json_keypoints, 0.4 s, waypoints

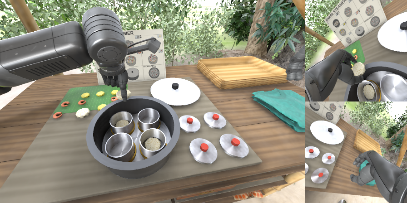R 456 -326 242, -1 0 -100, 100 0 -1, 33, tips 15 23 124, 23 71 125, 7 71 125, -10 40 66, -21 39 59. L 535 135 140, 1 1 -100, -92 -39 -1, 30, tips 15 -13 125, 15 -74 125, 6 -44 72, -10 -41 64, -22 -39 58. Base. Camera 192 5 381, 77 6 -63, 6 -100 -1
{"right": {"points": [457.4, -325.4, 362.2, 429.8, -325.5, 242.5, 482.6, -325.5, 242.0], "thumb": [15.0, 23.0, 124.0], "index": [23.4, 70.7, 125.1], "middle": [6.5, 70.9, 124.9], "ring": [-9.7, 40.1, 66.3], "little": [-20.9, 38.8, 59.4]}, "left": {"points": [534.2, 134.5, 260.3, 512.2, 125.3, 140.1, 558.5, 144.9, 140.6], "thumb": [15.1, -13.5, 124.8], "index": [14.7, -74.0, 125.4], "middle": [6.4, -43.5, 72.1], "ring": [-9.5, -40.8, 63.6], "little": [-21.6, -39.1, 57.9]}, "base": [0.0, 0.0, 0.000]}

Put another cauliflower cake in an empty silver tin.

{"right": {"points": [456.7, -325.9, 362.0, 428.9, -326.0, 242.3, 482.2, -326.0, 241.8], "thumb": [15.1, 22.4, 124.1], "index": [23.4, 70.9, 125.2], "middle": [6.5, 71.1, 124.9], "ring": [-9.8, 40.1, 66.5], "little": [-21.5, 38.8, 59.0]}, "left": {"points": [491.1, 53.4, 260.7, 470.2, 44.6, 140.5, 513.3, 62.8, 140.8], "thumb": [15.0, -15.9, 124.7], "index": [14.9, -71.5, 125.1], "middle": [6.4, -43.5, 71.1], "ring": [-9.5, -40.9, 63.5], "little": [-20.6, -39.1, 56.9]}, "base": [0.0, 0.1, 0.001]}
